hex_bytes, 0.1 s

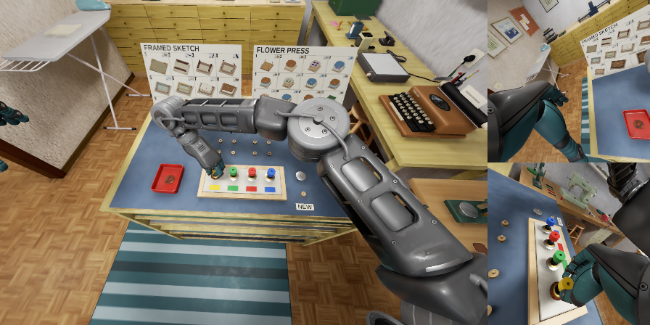R -103 487 280, -1 100 -1, 77 0 -64, 19, tips 15 30 124, 24 64 125, 6 63 125, -10 43 56. L -412 218 185, 0 100 0, 41 0 -91, 96, tips 15 12 123, 21 -106 124, 4 -106 125, -13 -107 122. Base. Head -24 58. Camera 1431, 0 85 53, 100 0 0

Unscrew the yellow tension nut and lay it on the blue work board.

80080080080E811566F4C800800800800800800800800800800800800800800800800800800000800800800800800800800800800800800800800800800800800
